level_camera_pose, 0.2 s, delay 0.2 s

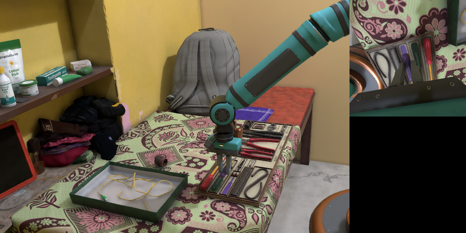R 121 640 1098, 0 100 1, -89 -1 46, 17. Base. Camera 725, -3 36 93, 100 8 0
R530660525500600501411499546017 B500500500

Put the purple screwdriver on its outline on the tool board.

R531671521500600501410500544013
